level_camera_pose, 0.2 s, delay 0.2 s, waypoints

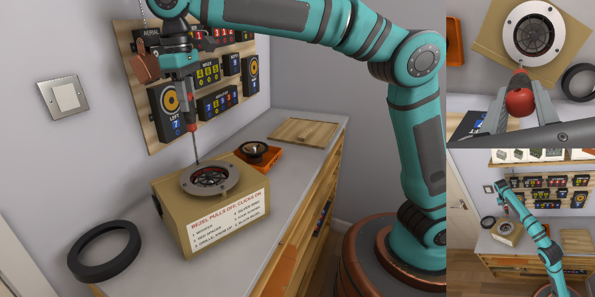R -103 163 567, 0 100 0, -29 0 -96, 30. Camera 1301, -5 46 89, 99 10 0
R474541392500600500471500404030

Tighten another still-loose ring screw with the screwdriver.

R474541391501600500402501481021
